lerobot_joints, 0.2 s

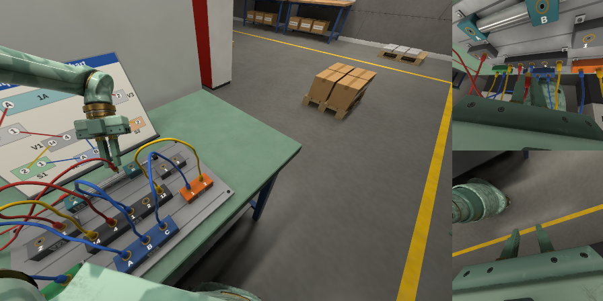R joints 136 90 -119 128 137 -120 31, 331 -397 178, 0 1 -100, 75 -67 0, 34. L joints -41 130 16 93 -68 108 -3, 347 377 149, -61 -29 -74, 43 -90 0, 13. Torso joints 342. Base. Head 12 47. Camera 142 17 497, 66 14 -74, 21 -98 0
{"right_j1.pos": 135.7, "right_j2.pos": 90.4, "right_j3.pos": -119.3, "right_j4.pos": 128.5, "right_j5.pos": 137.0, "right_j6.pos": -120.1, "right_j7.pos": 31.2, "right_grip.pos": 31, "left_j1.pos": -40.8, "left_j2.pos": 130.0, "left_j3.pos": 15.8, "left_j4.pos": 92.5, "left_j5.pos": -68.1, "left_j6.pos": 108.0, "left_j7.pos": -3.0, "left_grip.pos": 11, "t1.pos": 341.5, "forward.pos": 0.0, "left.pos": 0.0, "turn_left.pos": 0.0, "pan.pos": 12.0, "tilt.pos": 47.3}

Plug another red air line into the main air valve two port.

{"right_j1.pos": 135.7, "right_j2.pos": 90.4, "right_j3.pos": -119.4, "right_j4.pos": 128.4, "right_j5.pos": 136.9, "right_j6.pos": -120.0, "right_j7.pos": 31.2, "right_grip.pos": 31, "left_j1.pos": -40.0, "left_j2.pos": 124.8, "left_j3.pos": 17.7, "left_j4.pos": 102.7, "left_j5.pos": -62.3, "left_j6.pos": 95.6, "left_j7.pos": 15.8, "left_grip.pos": 0, "t1.pos": 341.5, "forward.pos": 0.0, "left.pos": 0.0, "turn_left.pos": 0.0, "pan.pos": 11.9, "tilt.pos": 47.3}
